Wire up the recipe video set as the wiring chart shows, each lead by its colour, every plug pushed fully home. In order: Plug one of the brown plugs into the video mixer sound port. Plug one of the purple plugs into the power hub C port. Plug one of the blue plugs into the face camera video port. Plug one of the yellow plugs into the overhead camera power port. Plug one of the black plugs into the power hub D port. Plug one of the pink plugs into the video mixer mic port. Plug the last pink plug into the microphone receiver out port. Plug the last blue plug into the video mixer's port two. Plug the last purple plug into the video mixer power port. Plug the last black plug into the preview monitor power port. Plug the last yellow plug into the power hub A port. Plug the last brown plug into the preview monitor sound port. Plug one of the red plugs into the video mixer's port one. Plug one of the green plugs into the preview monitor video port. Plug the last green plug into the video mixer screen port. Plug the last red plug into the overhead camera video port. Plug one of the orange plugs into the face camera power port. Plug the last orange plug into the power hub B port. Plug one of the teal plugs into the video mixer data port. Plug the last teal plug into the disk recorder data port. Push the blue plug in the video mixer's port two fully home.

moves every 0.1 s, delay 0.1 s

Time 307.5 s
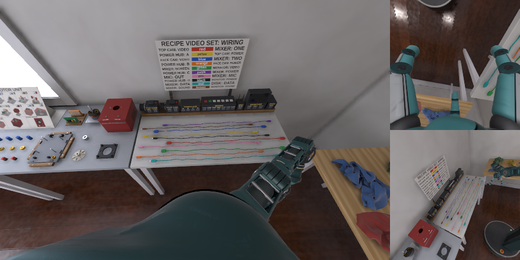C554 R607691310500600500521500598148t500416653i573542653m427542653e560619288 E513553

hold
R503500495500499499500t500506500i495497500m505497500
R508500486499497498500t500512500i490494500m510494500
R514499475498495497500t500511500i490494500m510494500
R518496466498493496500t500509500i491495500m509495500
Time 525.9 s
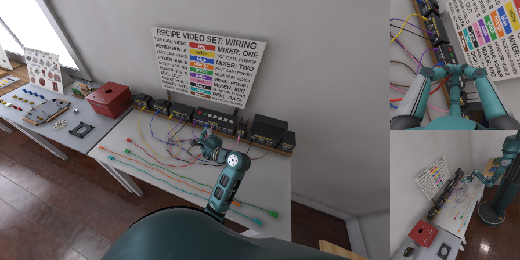C550 R515638363485522596584451525000t500492651i504502650m492504650e510652263 E482550

hold
R500500498499503500500
R499499495499506501500
R497499492498509501500
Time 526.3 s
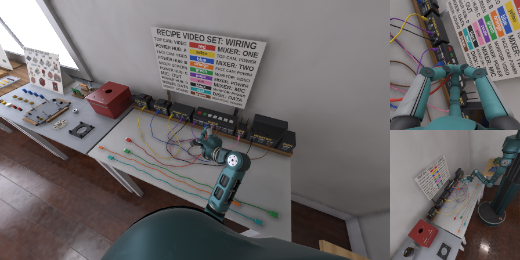C550 R515638362486523596584451523000t500492651i504502650m492504650e510652263 E482550

R497498490497513500500
R497498487497516500500
R497497485497518501500
R498497485497518501500
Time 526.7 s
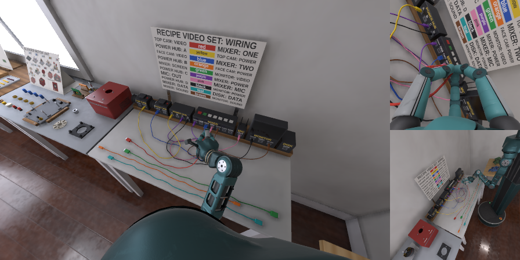C550 R514638358504527596588453510000t500492651i504502650m492504651e505654257 E482550

R499498485497518501500
R500498485497519501500
R501498486497519501500
R502499487498518501500
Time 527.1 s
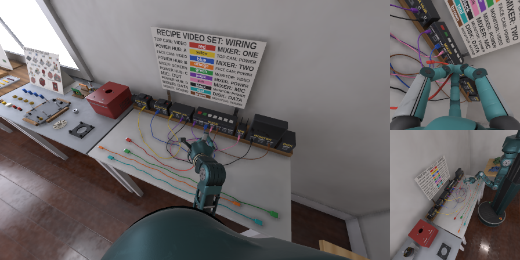C550 R515637351529531590588454487000t500492651i504502650m492504651e500655250 E482550

R504500488498518501500
R507500489498519502500
R508501490498519502500
R509501491498519501500
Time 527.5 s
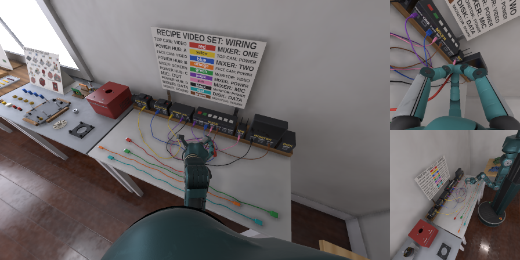C550 R517637346552535578582455465000t500492651i504502650m492504651e499655248 E482550

R510501492499519500500
R511501492499519500500
R511502492499519501500
R511502493499519501500
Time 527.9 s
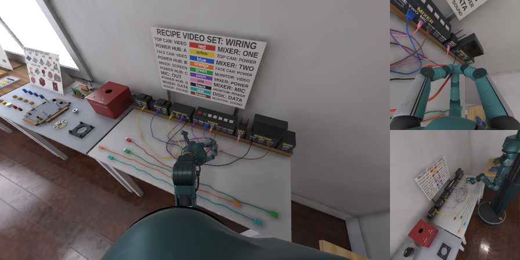C550 R522637341571537559570455444000t500492651i504502650m492504651e498655251 E482550

R511502494499519500500
R511501494499519500500
R511501494499519500500
R511502494500519500500
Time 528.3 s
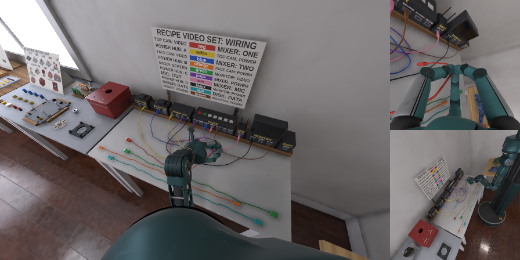C550 R527638338585538537552455428000t500492651i504502650m492504651e496654257 E482550

R511502493500519500500
R512502493500519500500
R512501494499519500500
R511501494499519500500
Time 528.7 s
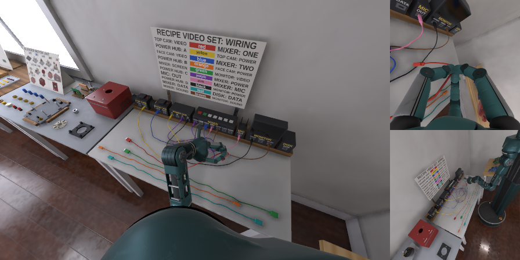C550 R533639334592538511529455416000t500492651i504502650m492504651e495653264 E482550

R511502494500519500500
R512502494500518500500
R512501494500518500500
R511501494499518500500
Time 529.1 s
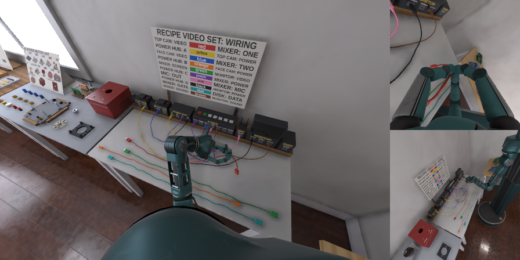C550 R538640331591538485505454411000t500492651i504502650m492504651e494650272 E482550

R511502494499517500500
R510502495500515500500
R509501496500514500500
R508501496500512500500
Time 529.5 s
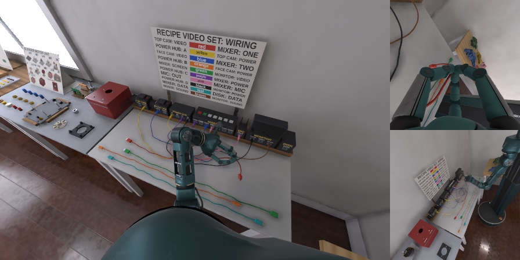C550 R542640328584538462482453413000t500492651i504502650m492504651e495647279 E482550

R507502496500509500500
R506511497501505501500
R505520497502502503500
R503523497502500504500
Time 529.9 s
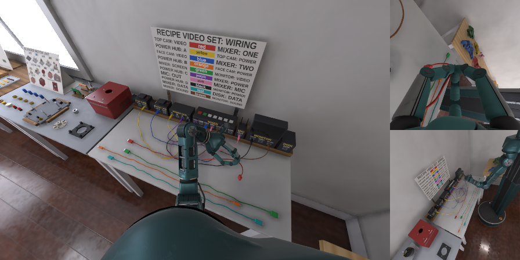C550 R545643326578539451470454416000t500492651i504502650m492504651e497646283 E482550

R499523499503499504500
R494523500503499504500
R489522500503498504500
R484523500503497505500
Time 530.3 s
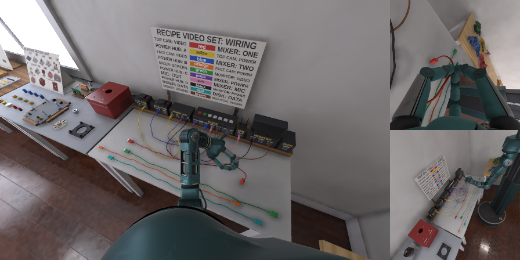C550 R545653325576545453473455415000t500492651i504502650m492504651e498648278 E482550

R481524500503497506500
R478525499503498506500
R475526499504498506500
R475527499504498507500
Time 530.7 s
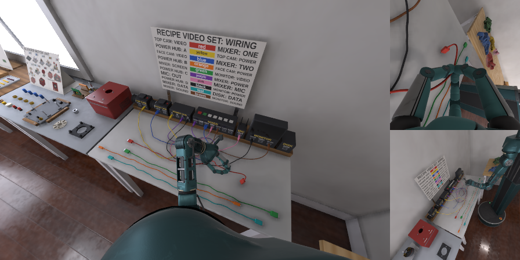C550 R537663325574553458480457412000t500492651i504502650m492504651e496650273 E482550

R476526500504498507500
R479524500503498506500
R483521500503498506500
R487517499503499506500
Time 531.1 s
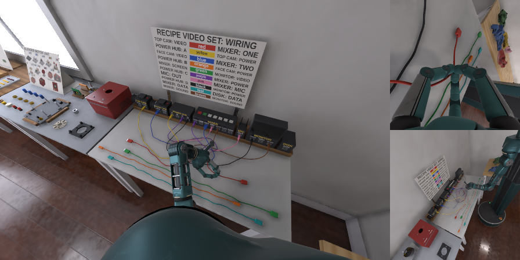C550 R527675325570561463487460409000t500492651i504502650m492504651e495652268 E482550

R491513499503499505500
R495508500
R498503500500500501500
R499501500
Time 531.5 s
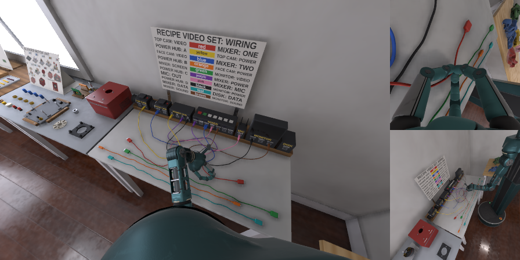C550 R522681325566567466491463408000t500492651i504502650m492504651e494652265 E482550

hold
hold
hold
R501499501t500507496i493496495m509495495
R501499502501500500500t500500499i501501499m501499498
